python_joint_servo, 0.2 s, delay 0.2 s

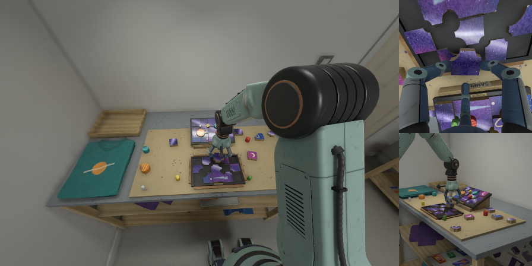R joints -9 26 106 -2 40 -39, 457 75 68, 0 0 -100, 65 76 0, 58, tips 0 -39 147, 33 20 147, -29 17 146. Torso joints 269. Base. Camera 52 206 678, 68 -4 -74, -6 -100 0
arm.servo_j([-0.157, 0.456, 1.856, -0.037, 0.690, -0.678])
arm.gripper.move(0.058)
arm.move_thumb(0.000, -0.039, 0.147)
arm.move_index(0.033, 0.020, 0.147)
arm.move_middle(-0.029, 0.017, 0.146)
torso.move(0.269)
base.move(0.000, 0.000, 0.000)

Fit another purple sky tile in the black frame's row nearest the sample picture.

arm.servo_j([-0.194, 0.471, 1.856, -0.039, 0.673, -0.812])
arm.gripper.move(0.043)
arm.move_thumb(0.000, -0.035, 0.146)
arm.move_index(0.029, 0.014, 0.146)
arm.move_middle(-0.029, 0.016, 0.146)
